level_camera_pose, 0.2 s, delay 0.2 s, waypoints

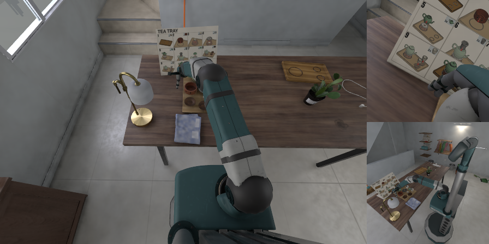R -37 773 772, -21 98 1, 3 0 100, 96, tips 16 -12 123, 21 106 124, 4 106 125. Base. Head 0 60. Camera 848, 0 87 50, 100 0 0
R491693443479598501503500600096t500500500i500500500m500500500 B500500500 E500500

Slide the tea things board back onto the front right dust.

R491693443479598501503500600072t500499500i495500499m501440465 E503499
